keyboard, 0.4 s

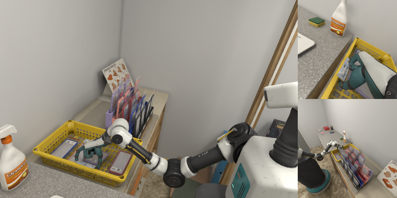R -177 708 679, -8 96 -27, -98 -3 18, 58, tips 15 5 125, 21 42 63, 4 115 124, -10 38 59, -21 38 54. Base. Camera 1650, 6 45 89, 99 -13 0

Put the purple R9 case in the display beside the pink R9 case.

> f7 s6 i7 l2 x1
